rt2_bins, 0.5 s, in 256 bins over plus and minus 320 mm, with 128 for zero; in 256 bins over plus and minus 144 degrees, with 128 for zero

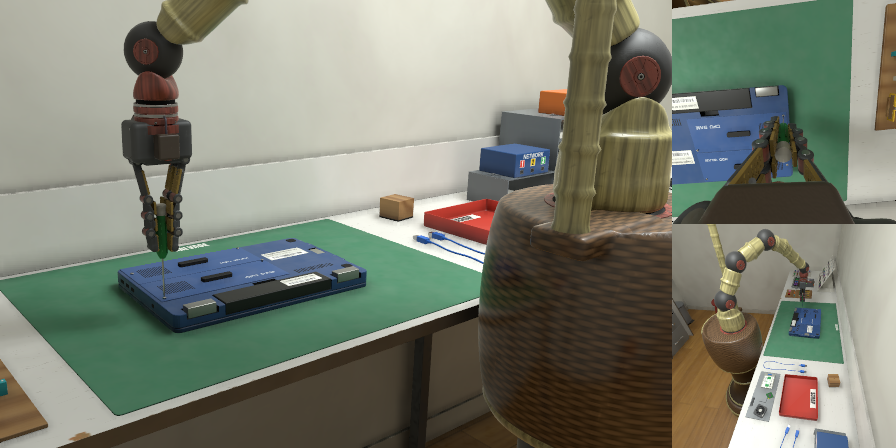R 466 519 133, 0 1 -100, 7 100 1, 13. Base. Camera -497 965 448, 74 -61 -27, -63 -78 2

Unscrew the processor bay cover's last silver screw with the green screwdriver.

0 129 128 131 128 128 160 255 128 128 128
